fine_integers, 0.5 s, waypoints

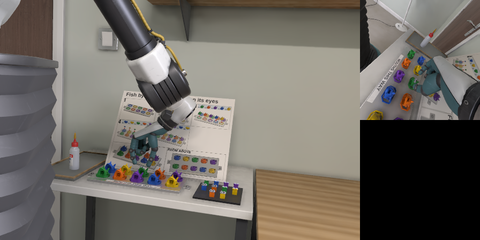R 405 -373 56, -3 7 -100, 43 90 5, 18, tips 15 24 125, 15 70 126, 7 44 75, -10 40 66, -22 39 59. Base. Camera -623 -263 336, 97 -21 -13, -21 -98 6
40547,-37322,5556,-6804,-30149,-985,1808,1455,2383,12484,1489,6982,12563,651,4399,7454,-954,3993,6574,-2163,3946,5927,0,0,0

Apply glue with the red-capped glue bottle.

43617,-30265,8100,-13678,-25623,-3494,2805,1462,1695,12476,1444,7658,12557,647,4397,7461,-956,3984,6572,-2132,3952,5876,2,7,0
